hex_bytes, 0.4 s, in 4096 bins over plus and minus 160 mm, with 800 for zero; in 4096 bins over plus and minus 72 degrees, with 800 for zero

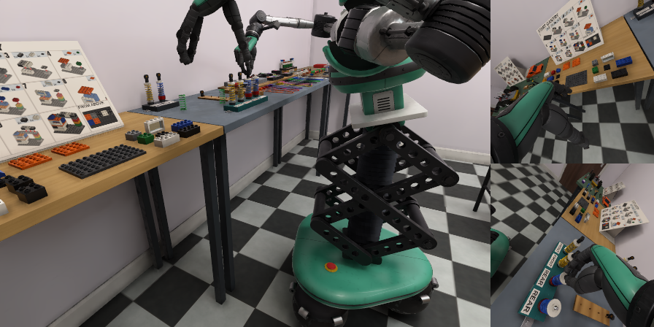R 11 108 1177, 1 100 1, -55 1 -83, 3, tips 15 38 124, 24 55 125, 6 57 125, -10 40 60, -21 40 54. L -55 21 562, 1 100 1, 99 -1 -11, 96, tips 15 12 123, 21 -106 124, 4 -106 125, -13 -107 122, -28 -104 102. Base. Camera 1042, -1 41 91, 100 3 0

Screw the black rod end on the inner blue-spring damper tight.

7FC82C809801802C85FFF80080C8017F77FB7F48057F480080180C7EC7FC80F7E8800800800800800800000800800800800800800800800800800800800800800800800800800
